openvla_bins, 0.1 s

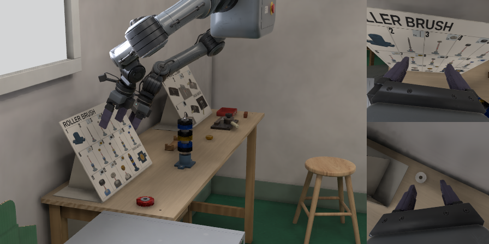R -227 29 2299, -46 88 10, -28 -25 92, 61. L -253 -4 1910, -40 82 40, 42 -23 88, 92. Base. Camera 709, 0 -97 -25

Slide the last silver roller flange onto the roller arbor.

118 138 121 128 120 124 165 128 128 128 128 128 128 251 128 128 128
